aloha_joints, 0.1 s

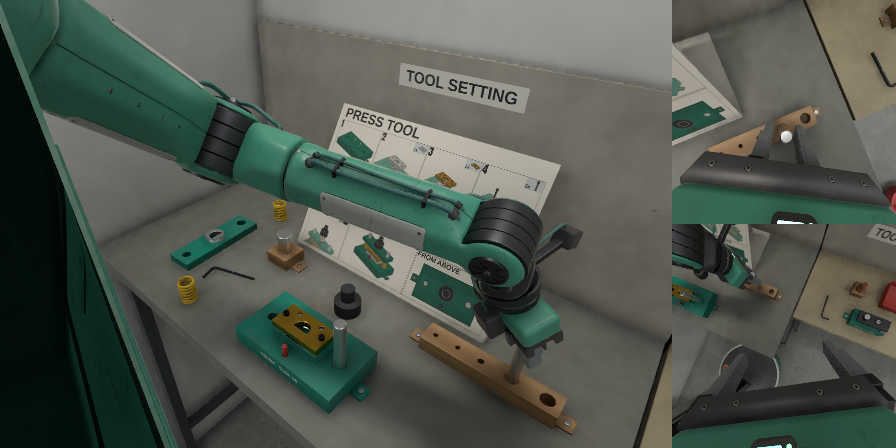R joints 25 36 -31 135 -130 101 12, 453 -155 300, 29 31 -91, 73 -69 0, 110. L joints 44 31 -75 99 33 -70 -130, 576 85 92, 37 -13 -92, -31 -95 0, 29. Torso joints 863. Base. Camera 150 -91 555, 47 68 -56, 82 -57 0
[0.777, 0.534, -1.306, 1.725, 0.578, -1.224, -2.268, 0.27, 0.436, 0.631, -0.534, 2.364, -2.268, 1.770, 0.203, 1.00, 0.863, 0.000, 0.000, 0.000]

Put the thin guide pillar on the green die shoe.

[0.776, 0.536, -1.303, 1.727, 0.582, -1.218, -2.268, 0.00, 0.436, 0.631, -0.533, 2.364, -2.268, 1.770, 0.203, 1.00, 0.863, 0.000, 0.000, 0.000]
